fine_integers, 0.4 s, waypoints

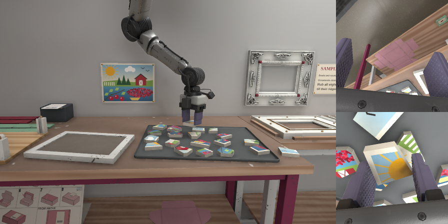R -156 -252 66, -1 0 -100, -2 100 0, 49. L 525 -64 276, 0 0 -100, 0 -100 0, 94. Base. Camera 530 309 292, -68 -70 -21, -71 70 1
-15640,-25204,6593,254,-31346,31,4901,52501,-6395,27558,-31414,-2,-16,9400,0,0,0

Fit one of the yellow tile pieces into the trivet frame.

-3486,-33644,6601,3439,-31224,87,4700,52504,-6386,27569,-31416,-2,-2,9400,6,1,4
